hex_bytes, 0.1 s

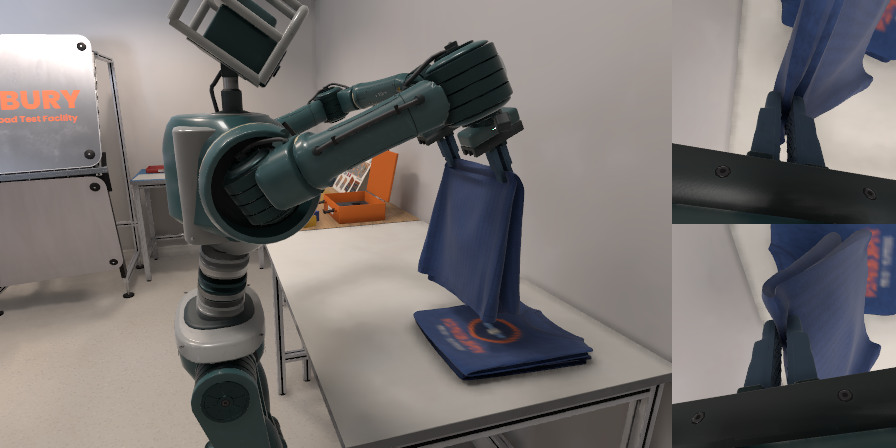R 339 151 859, 44 89 13, -86 46 -24, 7. L 289 149 1058, 44 89 13, -85 46 -24, 7. Base. Camera 581, 0 28 96, 100 1 0

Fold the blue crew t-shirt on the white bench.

8317A183385A80080AF6383579E83D83D809804F26800800800
